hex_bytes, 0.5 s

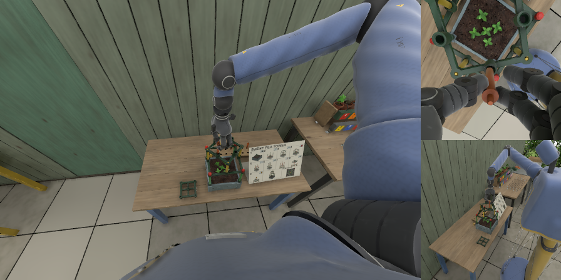R 47 567 461, 0 100 0, 58 0 -82, 10, tips 0 -14 177, 15 24 178, -15 12 179. Base. Camera 1037, 0 76 65, 100 0 0

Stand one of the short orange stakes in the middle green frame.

8008008847D67E27FFFFF800800800800800800800800800800800800
